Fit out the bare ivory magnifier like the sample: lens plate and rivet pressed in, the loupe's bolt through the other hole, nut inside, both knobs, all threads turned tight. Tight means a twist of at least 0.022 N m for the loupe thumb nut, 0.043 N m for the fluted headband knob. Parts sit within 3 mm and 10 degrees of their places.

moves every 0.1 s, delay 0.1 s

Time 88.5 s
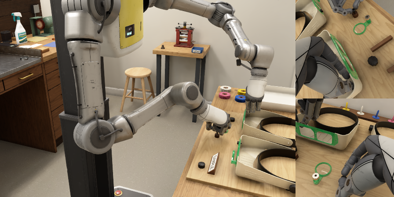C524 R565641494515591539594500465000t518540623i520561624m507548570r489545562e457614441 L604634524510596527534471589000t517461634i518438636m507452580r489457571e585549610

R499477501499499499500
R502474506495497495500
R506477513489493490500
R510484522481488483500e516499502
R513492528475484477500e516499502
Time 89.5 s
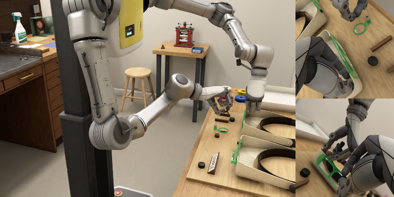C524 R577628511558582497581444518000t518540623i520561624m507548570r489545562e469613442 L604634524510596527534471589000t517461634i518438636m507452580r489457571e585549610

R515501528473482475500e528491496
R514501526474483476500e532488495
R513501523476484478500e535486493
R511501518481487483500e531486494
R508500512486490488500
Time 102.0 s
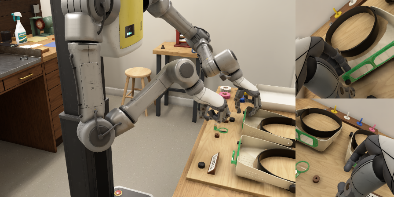C524 R557624482509597523593500464013t516531622i518571624m507547580r489543571e457616449 L600637526497600501407496536028t515471634i525427635m507427635r489457571e562582622

Lt501496500i500505500m500505500
Lt501496500i500505500m500505500
Lt501496500i500505500m500505500
Lt501496500i500505500m500505500
Lt500500499i500505500m500505500
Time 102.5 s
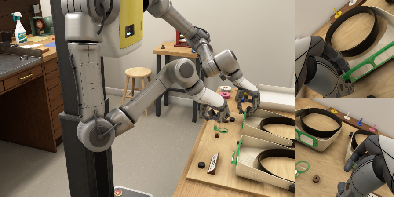C524 R557624482509597523593500464013t516531622i518571624m507547580r489543571e457616449 L600637526497600501407496536013t516464634i525435636m507435635r489457571e562582622

Lt500501500i500506500m500501500
Lt501492498i499503499m500503498
Lt503471489i498510495m499511494r500500498
Lt507453474i496520489m498521488r500500497
Lt510444460i494529484m498528482r500500497
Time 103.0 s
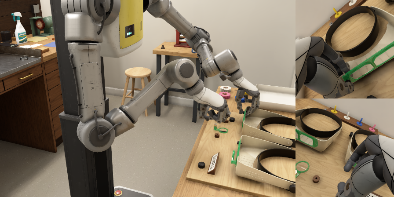C524 R557624482509597523593500464013t516531622i518571624m507547580r489543571e457616449 L600637526497600501407496536008t516462634i525439635m507438635r489457571e562582622

Lt509446462i492527485r500500497
Lt509446461i491527485m497528481r500500497
Lt509447461i493528484m498529481r500500497
Lt509447461r500499497
Lt509447462i494529484r500499497
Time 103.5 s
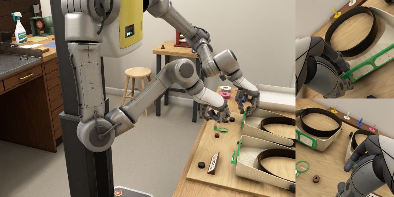C524 R557624482509597523593500464013t516531622i518571624m507547580r489543571e457616448 L600637526497600501407497537004t517459633i526439635m507439635r489456566e562582622

Lt509447462r500499497
Lt509447462m498528482r500499497
Lt509447462
Lt509447462r500499499
Lt509447462r500499499
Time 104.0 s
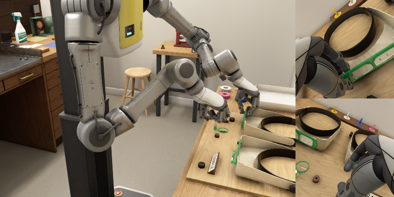C524 R557624482509597523593500464013t516531622i518571624m507547580r489543571e457616448 L600637526497600501407497537004t517460633i526439635m507439634r489455561e562582622

Lt509447462
Lt506456475i495523489m498522487
Lt501484494i498508497m500508496
Lt500501500i499500500m499500500r500500501
Li499499500m499499500
hold
Lt500499499i500499499m500499499
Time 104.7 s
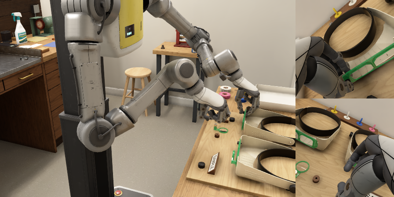C524 R557624482509597523593500464013t516531622i518571624m507547580r489543571e457616449 L600637526497600501407497536009t516463634i525438635m506438635r489454561e562582622

Lt500501499i500497499m500497499
Lt499506500i500493500m500493500r500502503
Lt498510500i500490501m500490501r500502506
Lt498511501i500489501m500489501r500502507
Lr500501506
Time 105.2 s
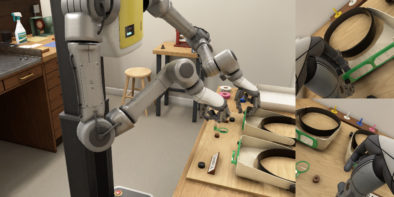C524 R557624482509597523593500464013t516531622i518571624m507547580r489543571e457616449 L600637526497600501407496536022t516468633i525430635m507430635r489456564e562582622

Li500497500m500497500
Lt500501500r500500502
hold
R499500500500499500500 Lr500500501
R500500503497494498500 L499494500
R501501508493489496500 L499489500e506493501
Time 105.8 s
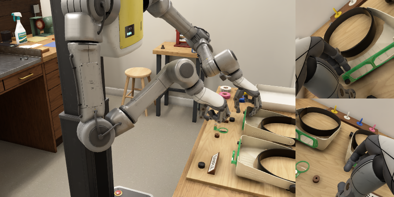C524 R557624482508597523594500465013t516531622i518571624m507547580r489543571e457616448 L600637526497600501407496536036t514475634i525423635m507423635r489457571e562582622

R501503513488482494500 L499482500
R502504518484475492500 L498477500
R503505521481470491500 L496472502499502495500
R503506523479468490500e517485469 L491470505497505489500
R502507523478466490500 L484474511494510478500
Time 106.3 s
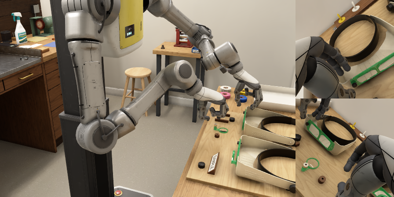C524 R558626488514599504599486501013t516531622i518571624m507547580r489543571e460613439 L600628526499600501407499537036t514475634i525423635m507423635r489457571e564578624

R501507524478465490500 L478480516492513469500
R501507524479465490500 L473485519491515464500e455507546
R502507523479465489500 L473487519490516464500e453503545
R503508522479466489500 L477491515492514470500e461499536
R503509520479467490500 L483496511495511478500
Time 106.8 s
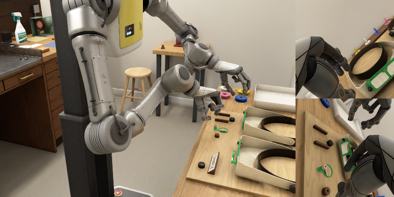C524 R561629500538590480575483564013t516531622i518571624m507547580r489543571e471604425 L592616533547586482430549552036t514475634i525423635m507423635r489457571e547579643

R502507516483473493500 L489497506496508485500
R501505511488479495500 L492498504497505490500
R500502508492486496500
R499501505495491497500
R499500502497495499500
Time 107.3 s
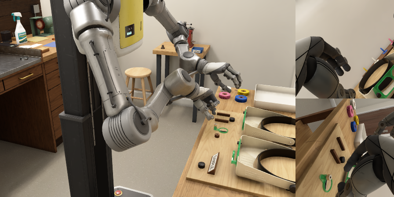C524 R563632507558578477539498592013t516531622i518571624m507547580r489543571e484596419 L587614536565570471451568555036t514475634i525423635m507423635r489457571e538579651

R499500500499498500500
hold
hold
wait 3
L498500499
hold
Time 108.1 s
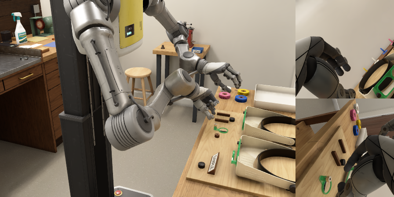C524 R563633508560577478535500594013t516531622i518571624m507547580r489543571e486595419 L587614536564571470451568555036t514475634i525423635m507423635r489457571e538578651

hold
hold
L501499496500499503500t500497500i500503500m500503500
L502499492501498507500t501495500i500505500m500505500
L504499489501496510500i500505500
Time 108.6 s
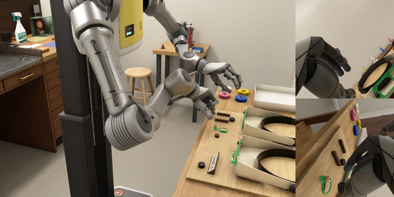C524 R563633508560577478535500594013t516531622i518571624m507547580r489543571e486595419 L588614535563572471449566555032t515474634i525425635m507425635r489457571e538579650

L504500488501495511500t500499500i500501500m500501500
L504500487501495512500t501488497i499506498m500506498r500500499
L504500487502495513500t500500501i500501500m500501500r500500501
L504500487502495512500t500498500i500501500m500501500r500500501
L504500487501495512500t501487496i500507498m500506498r500500498e519502480
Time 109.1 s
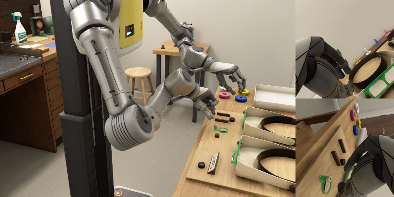C524 R563633508560577478535500594013t516531622i518571624m507547580r489543571e486595419 L590615529548585477432552551020t516467634i525430635m507430635r489457571e544582643

L505501487501495512500t500502500i500499500m500499500r500500499
L505501487501495512500r500500501
L505501488501495512500m500496502
L505500488501495512500r500500501
L505500488502495512500
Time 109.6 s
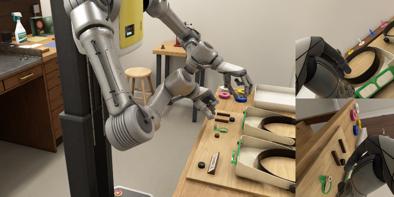C524 R563633508560577478535500594013t516531622i518571624m507547580r489543571e486595419 L592617523529594482418534545023t515469634i525430635m507429635r489457572e552584633

L505500487502495512500
L505501487501496512500
L505501488501496512500
L504502490501495511500e514496482
L504503490501496510500
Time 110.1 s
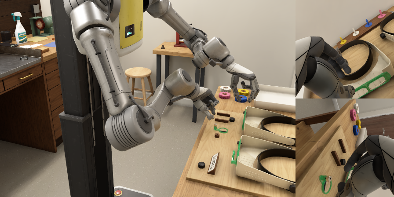C524 R563633508560577478535500594013t516531622i518571624m507547580r489543571e486595419 L595618517509599486409514539024t515469634i525429635m507429635r489457572e560584623

L504505490501496509500
L503507492501497507500
L501509494500498504500
L500512497500499502500
L498512498
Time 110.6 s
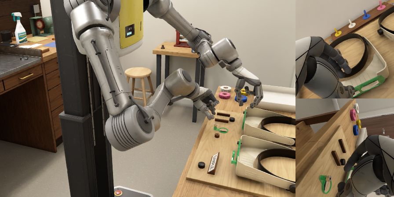C524 R563633508560577478535500594013t516531622i518571624m507547580r489543571e486595419 L596622513497599488406502534024t515469634i525429635m507429635r489457572e563584616

L498510499
L498505499
hold
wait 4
L500499501
hold
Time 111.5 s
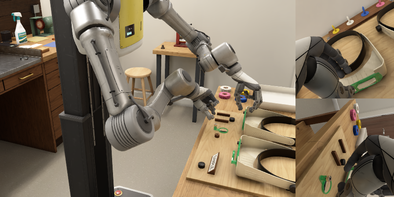C524 R563633508560577478535500594013t516531622i518571624m507547580r489543571e486595419 L596626512497599488406501534024t515469634i525429635m507429635r489457572e562586615

hold
hold
L499505499t500498500i500502500m500502500
L498511499501501500500t500497499i501500500m500502499r500500499
L498515499501501501500t501491498i500503499m500504498r500500497
L498514499t500500501i500501500m500501500r499500500
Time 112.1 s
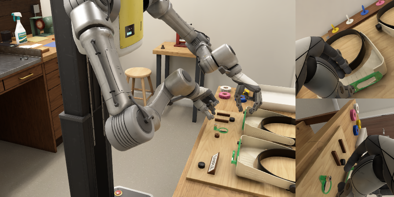C524 R563633508560577478535500594013t516531622i518571624m507547580r489543571e486595419 L596628512497599488406501534021t516468634i525430635m507431635r489457571e561586615

L498512499t500498500m500501500r500500501
L498509499t500492498i499504499m500504499r500499498e500501498
Lt500501500i500498500m500499500r500500501e502499499
L499501499t499505501i500499501m500498501r500500501
hold
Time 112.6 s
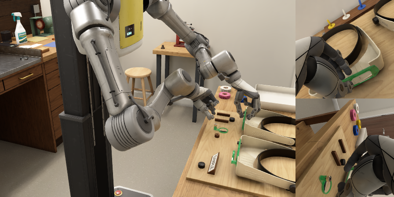C524 R563633508560577478535500594013t516531622i518571624m507547580r489543571e486595419 L596634512496599489406500535011t517461633i525433634m507434634r489456570e560588615

L499499500t500499501i500502501m500503501
Lt501496500i500505500m500504500
Lt501495500i500506500m500505500
Lt501496500i500506500m500505500
Lt501497500i500506500m500505500
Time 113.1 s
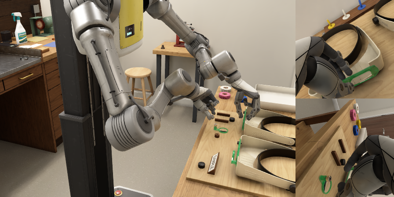C524 R563633508560577478535500594013t516531622i518571624m507547580r489543571e486595419 L596634512496599489406500534011t516463634i525435636m507436635r489456571e560588615

Lt501497501i500506500m500505500
Lt501496500i500506499m500505500
Lt500498499i500503499m500501499
Lt501491496i499504498m500503497r500500498
Lt502484494i498507497m499506496r500500497
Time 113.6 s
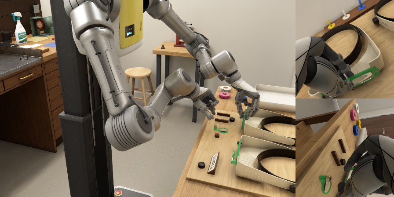C524 R563633508560577478535500594013t516531622i518571624m507547580r489543571e486595419 L596634512496599489406500534003t517461635i526442636m507441635r489456571e560588615

Lt502483494i498508497m499507497r500500497
Lt501484495r500500497
Lt501484495m500507497r500500497
Lt501484494r500500497
Lt501485494i498509496r500499497
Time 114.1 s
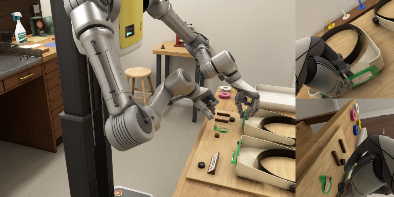C524 R563633508560577478535500594013t516531622i518571624m507547580r489543571e486595419 L596634512496599489406500534001t517459634i526442636m507441635r489456566e560588615

Lt501485494r500499497
Lt501485494r500499497
Lt501484494i498508497r500499497
L499498501498498501500t501484494
L499498501497497501500t501484494r500499499
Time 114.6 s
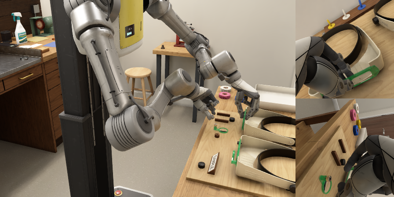C524 R563633508560577478535500594013t516531622i518571624m507547580r489543571e486595419 L596634512496599488406500534001t517459634i526442635m507442635r489455561e560588615

L499498502496498501500t501484495
L499498501496500501500t501484494
L499498501497500501500t501484494
L500498501t501484494
L500498500t501485494
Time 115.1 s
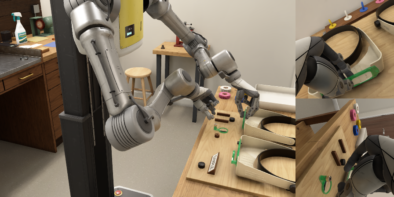C524 R563633508560577478535500594013t516531622i518571624m507547580r489543571e486595419 L596634512494598482405500532001t517459634i526442635m507441635r489454560e558588617

L501499499t501485494
L501499499501500500500t501484494
L501499499t501484495
L500499499501500499500t501484495
Lt501484494
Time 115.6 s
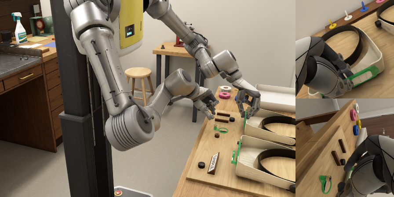C524 R563633508560577478535500594013t516531622i518571624m507547580r489543571e486595419 L597634512494598483405500532001t517459634i526442635m507442635r489454560e559588616

L500499499t501484494
Lt501484494
Lt501485494
Lt501485494
Lt501484494
Lt501484495
Lt501484495
L499498501499500501500t501484494
L499498501498500501500t501484494
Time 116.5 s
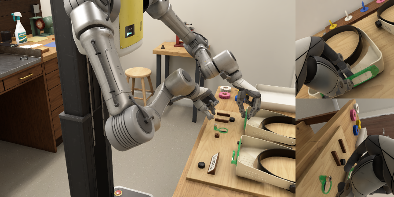C524 R563633508560577478535500594013t516531622i518571624m507547580r489543571e486595419 L597634512495599484405500532001t517459634i526442636m507442635r489454560e559588616

L499498501t501484494
L499498501498500500500t501485494
L500498500499499500500t501485494
Lt501485494
L500499499500498500500t501484494
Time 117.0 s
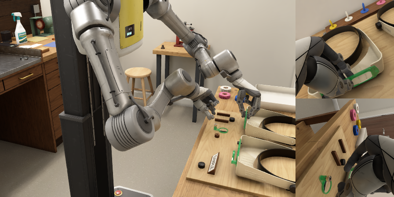C524 R563633508560577478535500594013t516531622i518571624m507547580r489543571e486595419 L597633512494598481405500532001t517459634i526442636m507442635r489454560e558588617

Lt500484495
L500499499501499500500t500484495
Lt500484494
Lt500484494
L499500500501500499500t500484494
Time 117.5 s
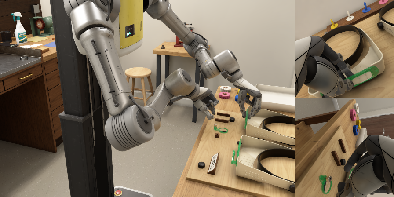C524 R563633508560577478535500594013t516531622i518571624m507547580r489543571e486595419 L598633511494598482405500530001t517459634i526442635m507441635r489454560e559589616

Lt500484494
Lt500484494
Lt500484494
Lt500484494
Lt500492497i499504498m500504498
Lt500499500i500501500m500501500
Lt500501500i500499500m500499500
hold
Li500499500m500499500
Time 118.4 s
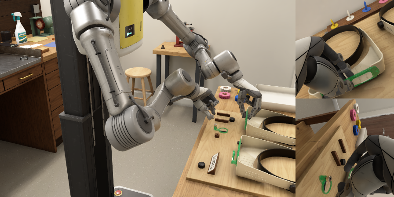C524 R563633508560577478535500594013t516531622i518571624m507547580r489543571e486595419 L598634511495598483405500530004t517461635i526441636m507440635r489454560e559589615

Lt500500499i500498500m500499500
Lt499504500i500495500m500495500
Lt499509500i500491500m500491500r500502505
Lt498512500i500489500m500489500r500503507
Lt498511500i500488500m500489500r500502507
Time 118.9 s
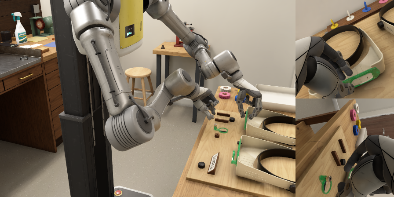C524 R563633508560577478535500594013t516531622i518571624m507547580r489543571e486595419 L598633511495598483405500530018t516467634i526433636m507433635r489455563e559589615

Lt498510500i500489500m500489500r500500505
Lt498509500i500489500m500489500r500500504
Lt498510500i500490500m500489500
Lt498510500i500490500m500490500
Lt498511500i500489500m500490500
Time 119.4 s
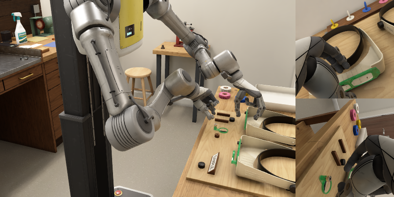C524 R563633508560577478535500594013t516531622i518571624m507547580r489543571e486595419 L598633511495598483405500530052t513484634i526415636m507415635r489457571e559589615

Lt498511500i500489500m500490500
Li500492500m500492500
hold
hold
hold
L500499500
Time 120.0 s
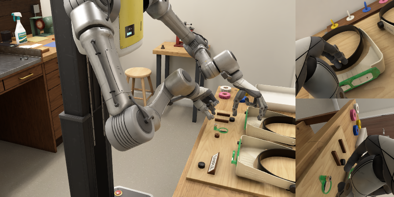C524 R563633508560577478535500594013t516531622i518571624m507547580r489543571e486595419 L598633511495598483405500530078t511496634i526402636m507402635r489457571e559589615

L500499499501500500500
L501499498
L502499498502500499500
L502499498502500499500
L502499498502500499500
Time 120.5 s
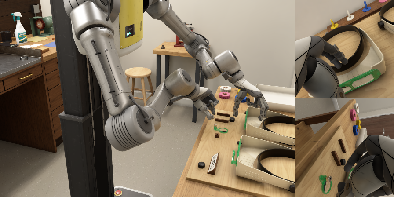C524 R563633508560577478535500594013t516531622i518571624m507547580r489543571e486595419 L599634511495599485405500530078t511496634i526402636m507402635r489457571e559589614

L502499499502500499500
L502498499502500499500
L501499498502500499500
L501499498502500500500
L502499498502500500500
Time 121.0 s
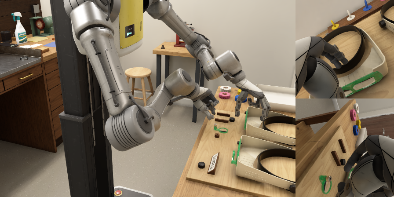C524 R563633508560577478535500594013t516531622i518571624m507547580r489543571e486595419 L600634510497599488405500530078t511496634i526402636m507402635r489457571e561588612

L502498498502500499500
L502499498502500499500
L502499499502500499500
L502499499502500499500
L501499498
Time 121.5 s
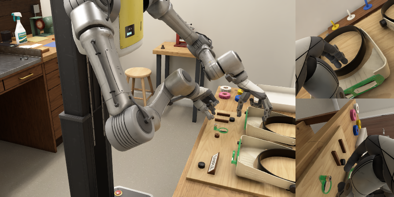C524 R563633508560577478535500594013t516531622i518571624m507547580r489543571e486595419 L602633509497600492405500530078t511496634i526402636m507402635r489457571e562588609

L501499498502500499500
L502499499
L502499498502500499500
L502499498502500500500
L501499498502500500500
